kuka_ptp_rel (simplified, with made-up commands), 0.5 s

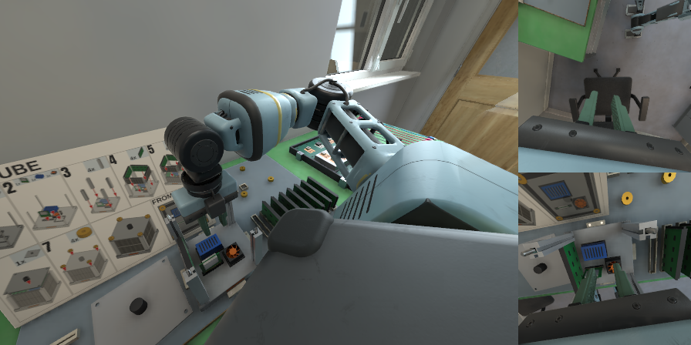R joints -44 127 82 129 100 -87 -88, 397 -208 938, 0 1 -100, -29 -96 -1, 31. L joints 149 79 -83 122 116 -116 126, 346 380 1084, 0 0 -100, -97 25 0, 26. Torso joints 364. Base. Head -55 38. Camera 178 -71 1277, 45 -65 -62, -82 -57 0

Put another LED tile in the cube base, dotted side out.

R: PTP_REL {A1 0.99, A2 -21.25, A3 -0.58, A4 3.44, A5 -1.61, A6 -4.74, A7 -21.81}
L: PTP_REL {A1 -0.05, A2 -0.03, A3 -0.04, A4 0.00, A5 -0.05, A6 0.05, A7 0.00}
